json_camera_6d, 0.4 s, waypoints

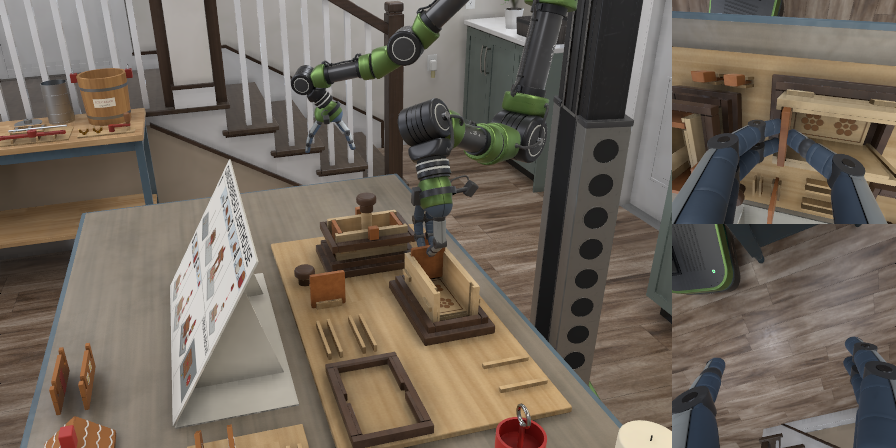R -20 -256 2144, 4 90 44, -100 4 0, 126, tips 0 -75 146, 12 74 147, -12 74 147. L 177 43 1229, 0 83 56, 24 54 -81, 2, tips 0 10 144, 12 -9 145, -12 -9 145. Base. Camera 699, -4 -90 -44
{"right": {"position": [-0.020, -0.256, 2.144], "rotation": [0.020, 0.441, -0.897, -0.999, 0.044, -0.001], "gripper": 0.126, "thumb": [0.000, -0.075, 0.146], "index": [0.012, 0.074, 0.147], "middle": [-0.012, 0.074, 0.147]}, "left": {"position": [0.177, 0.043, 1.229], "rotation": [0.970, -0.139, 0.201, 0.244, 0.539, -0.806], "gripper": 0.002, "thumb": [0.000, 0.010, 0.144], "index": [0.012, -0.009, 0.145], "middle": [-0.012, -0.009, 0.145]}, "base": [0.000, 0.000, 0.000]}

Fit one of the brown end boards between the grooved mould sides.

{"right": {"position": [-0.020, -0.256, 2.145], "rotation": [0.020, 0.441, -0.897, -0.999, 0.044, -0.001], "gripper": 0.126, "thumb": [0.000, -0.075, 0.146], "index": [0.012, 0.074, 0.147], "middle": [-0.012, 0.074, 0.147]}, "left": {"position": [0.178, 0.044, 1.230], "rotation": [0.970, -0.139, 0.201, 0.244, 0.538, -0.807], "gripper": 0.000, "thumb": [0.000, -0.015, 0.131], "index": [0.012, 0.014, 0.133], "middle": [-0.012, 0.013, 0.134]}, "base": [0.000, 0.000, 0.000]}
